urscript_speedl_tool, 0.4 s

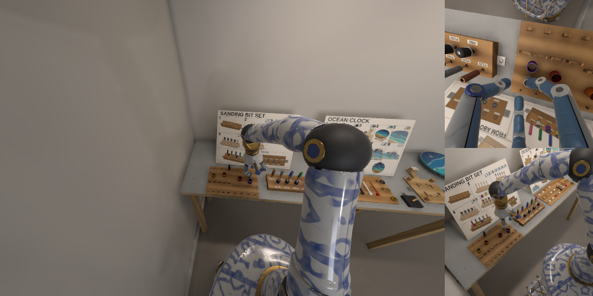R 159 620 435, 20 98 1, -89 18 43, 32, tips 0 -24 147, 21 12 147, -21 12 147. Base. Camera 1541, 0 72 69, 100 0 0

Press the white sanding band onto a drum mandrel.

speedl(in_tool([0.000, 0.038, 0.035, -0.36, 0.21, 0.36]), a=5)
rq_move(198)
set_thumb([0.000, 0.000, 0.000])
set_index([0.000, 0.000, 0.000])
set_middle([0.000, 0.000, 0.000])
set_base([0.000, 0.000, 0.000])
